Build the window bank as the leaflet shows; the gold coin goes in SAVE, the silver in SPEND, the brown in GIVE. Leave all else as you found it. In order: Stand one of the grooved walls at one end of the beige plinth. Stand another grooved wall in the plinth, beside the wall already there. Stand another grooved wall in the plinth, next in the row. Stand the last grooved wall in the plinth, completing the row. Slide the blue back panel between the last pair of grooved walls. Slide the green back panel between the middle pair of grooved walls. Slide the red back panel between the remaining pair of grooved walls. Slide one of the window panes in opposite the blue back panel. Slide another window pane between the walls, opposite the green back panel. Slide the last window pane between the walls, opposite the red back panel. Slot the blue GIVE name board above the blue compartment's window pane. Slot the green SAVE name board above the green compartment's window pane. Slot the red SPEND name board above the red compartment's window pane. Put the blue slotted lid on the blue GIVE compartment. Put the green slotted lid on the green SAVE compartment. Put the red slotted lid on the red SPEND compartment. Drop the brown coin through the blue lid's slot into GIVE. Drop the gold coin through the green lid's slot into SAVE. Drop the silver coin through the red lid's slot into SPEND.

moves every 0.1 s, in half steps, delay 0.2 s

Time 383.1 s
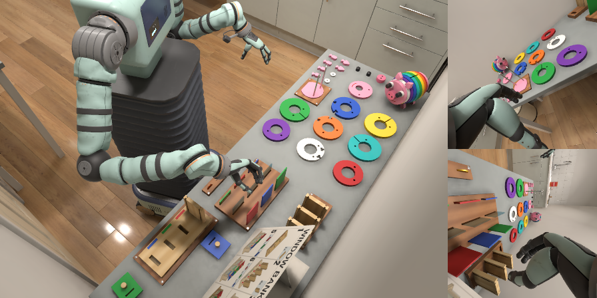C555 R519707363554571456562500578025t512520605i518558605m504558605e408688370 L525721511500600500404500528081t513510603i518411604m503410605e445710547

R602502504502500500500
R600508504
R596520503
R587532505500502500500
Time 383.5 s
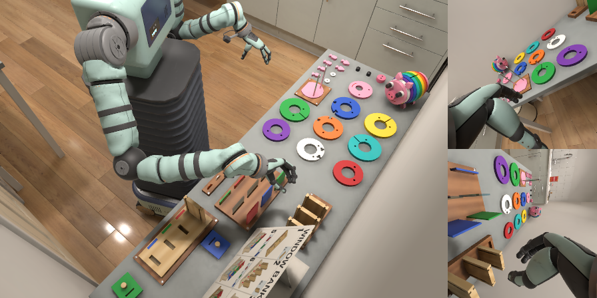C555 R542708363553573457563500578025t512520605i518558605m504558605e432688370 L525721511500600500404500528081t513510603i518411604m503410605e445711547

R563546505
R538560505
R516568504
R501568502
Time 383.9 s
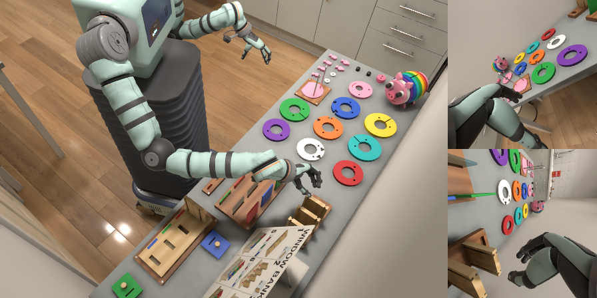C555 R559716363552573456564500577025t512520605i518558605m504558605e451685376 L525721511500600500404500528081t513510603i518411604m503410605e445710547

R496552501
R497534503
R497516503
hold
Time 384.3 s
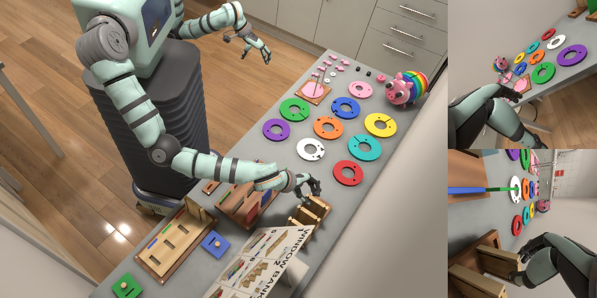C555 R560729363553573456564500577025t512520605i518558605m504558605e454687381 L525721511500600500404500528081t513510603i518411604m503410605e445710547

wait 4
R498496501
hold
hold
R496498501t500504500i500497500m500498500
R496502501t500506500i500495500m500496500
Rt500506500m500496500
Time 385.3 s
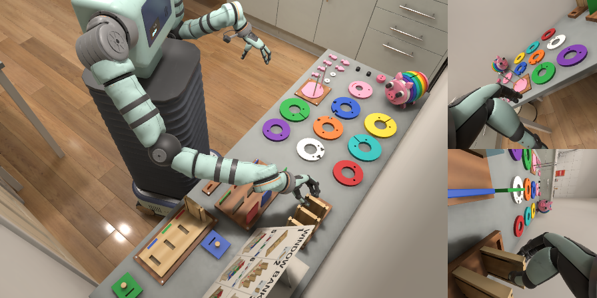C555 R560731363553573456564500577025t512520605i518558605m504558605e454688381 L525721511500600500404500528081t513510603i518411604m503410605e445710547

Rt500505500i500495500m500496500
Rt500505500i500495500m500496500
Rt500505500i500495500m500496500
Rt500505500i500495500m500496500
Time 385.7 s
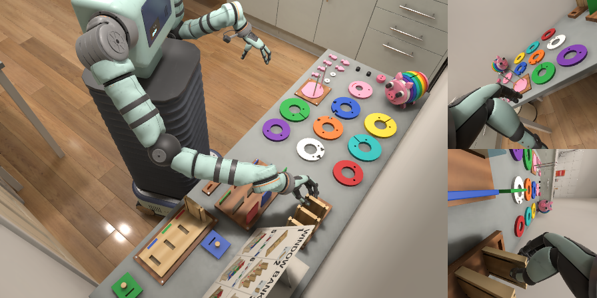C555 R560732363553573456564500577014t513526605i518553605m504554605e454688381 L525721511500600500404500528081t513510603i518411604m503410605e445710547

Rt500500499i500500499m500495500
Rt501504499i499497499m499500500
Rt501509497i499495498m500500499
Rt501513496i499493498m500499499
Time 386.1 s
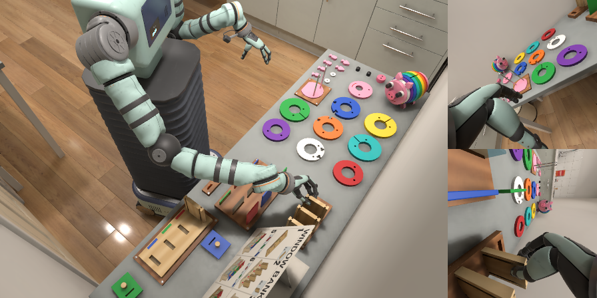C555 R560732363553573456564500577009t512528605i518550606m504550606e454688381 L525721511500600500404500528081t513510603i518411604m503410605e445710547

R500492502m500497499
R500476502t501510497i500492498
R496454501m500497498
R486432507e481498485
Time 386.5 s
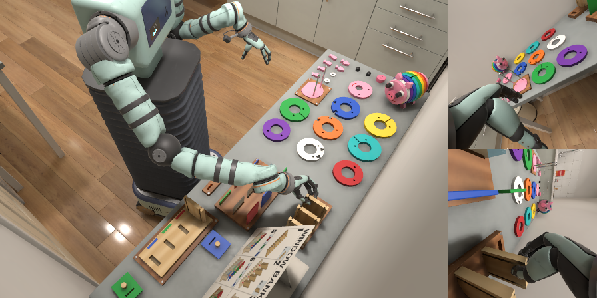C555 R560731363553573456564500577008t512530604i517550606m503551605e454688381 L525721511500600500404500528081t513510603i518411604m503410605e445710547

R471416516e469502482
R450416521
R431426520
R417438512
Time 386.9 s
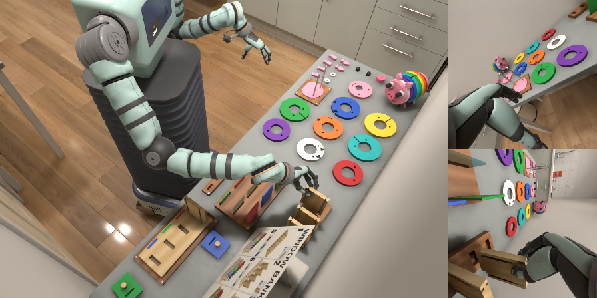C555 R557718365553573456564500577008t512530605i518549606m503551605e449687378 L525721511500600500404500528081t513510603i518411604m503410605e445710547

R406450504
R401462492500498498500e410498474
R401468484e407494477
R400476478500500500500e404484480
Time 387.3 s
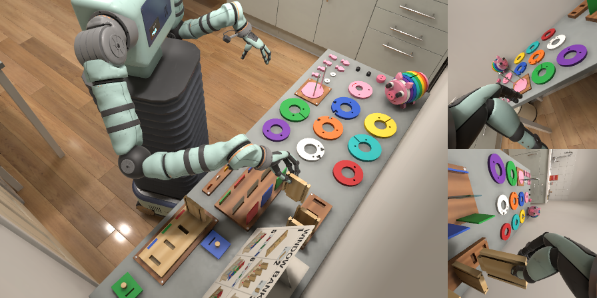C555 R539704368553573456564500577008t512530605i518549606m503551605e433688371 L525721511500600500404500528081t513510603i518411604m503410605e445710547

R398484471e401480486
R399492465
R400500463
R402504464
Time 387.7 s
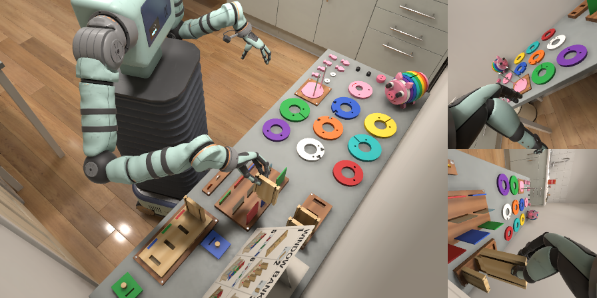C555 R517699362553572456564500577008t512530605i518549606m503551605e411685367 L525721511500600500404500528081t513510603i518411604m503410605e445710547

R402510464498500500500e407486527
R401518465
R403528468
R405536475
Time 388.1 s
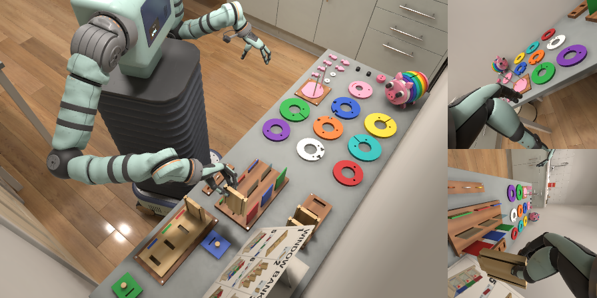C555 R496701354554572456563500577008t512530605i518549606m503551605e390681369 L525721511500600500404500528081t513510603i518411604m503410605e445710547

R408542481
R411552493498500500500
R417558504e455520573
R433558512e469522567
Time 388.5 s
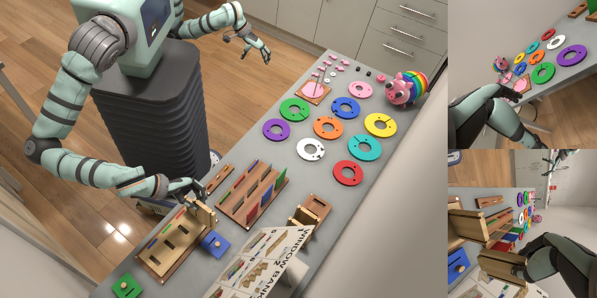C555 R474709348554572456563500578008t512530605i518549606m503551605e373679380 L525721511500600500404500528081t513510603i518411604m503410605e445710547

R453554517500502500500e479516552
R472542514
R487526509500500500500
R497512503
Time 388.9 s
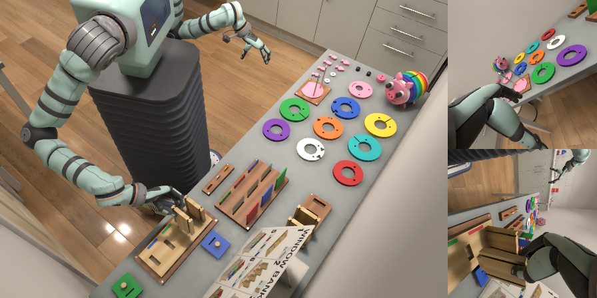C555 R459722350555571455563500577008t512530605i518549606m503551605e365683394 L525721511500600500404500528081t513510603i518411604m503410605e445710547

R500502502
hold
hold
hold
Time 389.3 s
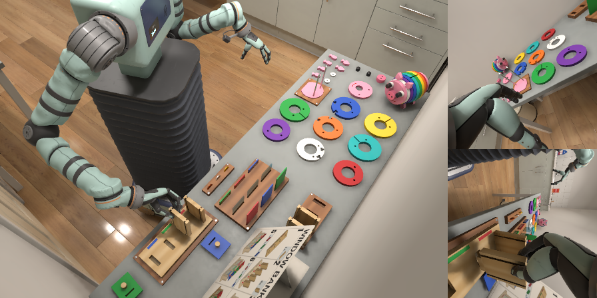C555 R457726351555571455563500577008t512530605i518549606m503551605e365685397 L525721511500600500404500528081t513510603i518411604m503410605e445710547

hold
R504496501
hold
hold
hold
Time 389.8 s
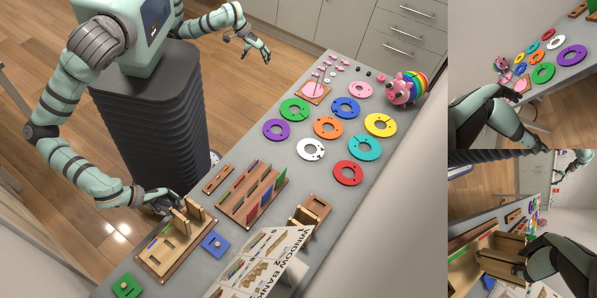C555 R458726351555571455563500577008t512530605i518549606m503551605e365685397 L525721511500600500404500528081t513510603i518411604m503410605e445710547

R500500500505500497500
R498502500510500494500
R498504500507500496500
R500506500
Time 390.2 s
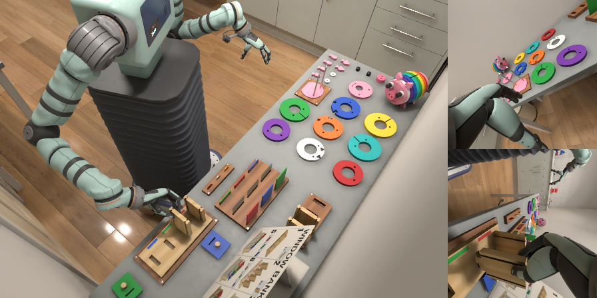C555 R458727351556571457563497577008t512530605i518549606m503551605e365685396 L525721511500600500404500528081t513510603i518411604m503410605e445710547

R502506500
R501504502
R501506502
R500510502
